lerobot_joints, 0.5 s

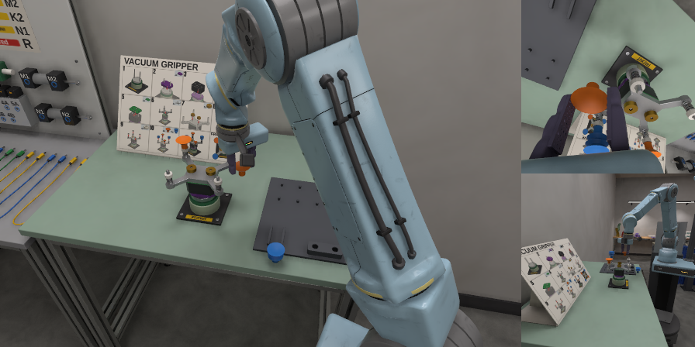R joints 13 30 -26 105 1 57 -32, 476 -254 182, 0 0 -100, 49 87 0, 38. Torso joints 561. Base. Camera 149 261 651, 35 -70 -62, -89 -46 2
{"j1.pos": 12.6, "j2.pos": 29.6, "j3.pos": -25.6, "j4.pos": 105.0, "j5.pos": 1.2, "j6.pos": 56.9, "j7.pos": -31.8, "grip.pos": 53, "t1.pos": 561.3, "forward.pos": 0.0, "left.pos": 0.0, "turn_left.pos": 0.0}

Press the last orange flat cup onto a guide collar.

{"j1.pos": 6.1, "j2.pos": 31.1, "j3.pos": -26.9, "j4.pos": 100.1, "j5.pos": 0.5, "j6.pos": 61.5, "j7.pos": -27.3, "grip.pos": 42, "t1.pos": 561.1, "forward.pos": 0.0, "left.pos": 0.0, "turn_left.pos": 0.0}
